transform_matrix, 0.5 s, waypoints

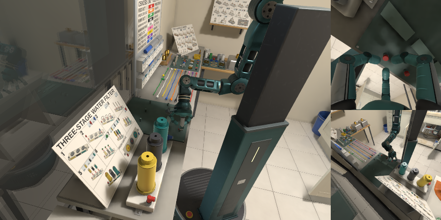R 104 277 34, 0 0 -100, 95 -32 0, 28, tips 0 -22 137, 19 11 137, -19 11 137. Base. Camera -634 664 697, 77 -30 -56, -31 -95 9
matrix: 0.321 0.947 -0.004 0.104 0.947 -0.321 -0.003 0.277 -0.004 -0.002 -1.000 0.034; gripper: 0.028; thumb: 0.000 -0.022 0.137; index: 0.019 0.011 0.137; middle: -0.019 0.011 0.137
base: 0.000 0.000 0.000

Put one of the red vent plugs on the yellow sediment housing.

matrix: 0.321 0.947 -0.004 0.104 0.947 -0.321 -0.003 0.277 -0.004 -0.003 -1.000 0.008
